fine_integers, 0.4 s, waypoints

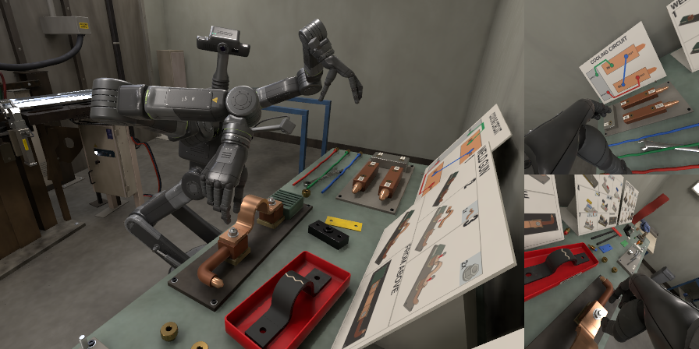R 333 -601 116, 0 0 -100, -7 -100 0, 16, tips 15 25 124, 15 68 125, 7 44 74, -10 40 66, -21 39 60. L 502 -45 267, 0 0 -100, -100 0 0, 96, tips 15 12 123, 21 -106 124, 4 -106 125, -13 -107 122, -28 -104 102. Base. Camera 538 -1095 437, -25 88 -40, 96 28 1
33342,-60087,11636,-31377,1071,50,1609,1477,2494,12381,1515,6808,12505,668,4399,7436,-960,4041,6565,-2136,3921,5953,50191,-4472,26659,22220,-22205,-49,9600,1504,1197,12309,2110,-10564,12424,402,-10617,12531,-1254,-10692,12153,-2813,-10436,10223,0,0,0

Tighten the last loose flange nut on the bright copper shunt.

29312,-58982,13540,-31346,-2084,40,3118,1478,1317,12382,1515,8007,12501,664,4403,7436,-962,4049,6558,-2129,3872,5964,50187,-4468,26666,22222,-22208,-30,9600,1501,1196,12309,2111,-10563,12424,402,-10617,12531,-1256,-10692,12153,-2816,-10435,10223,-2,7,1
